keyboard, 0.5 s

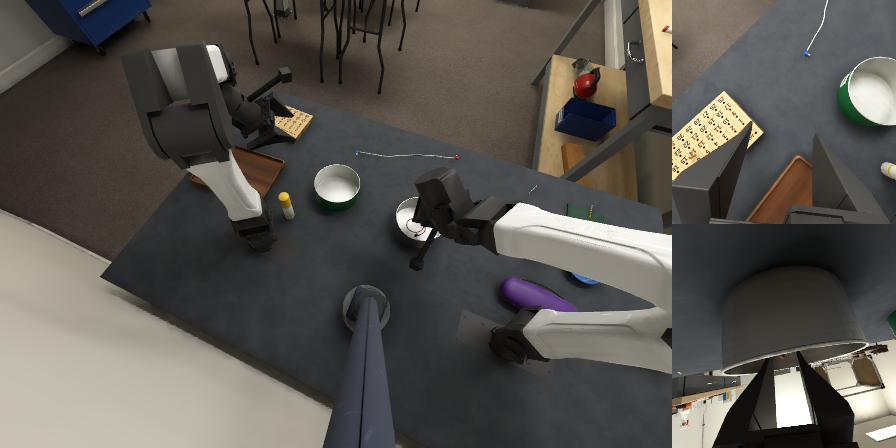R 221 579 312, 11 69 72, -98 -3 19, 30. L -119 513 537, 53 83 19, 13 14 -98, 75. Camera 624, 0 90 44, 100 0 0

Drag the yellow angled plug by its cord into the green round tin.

R> f2 x30
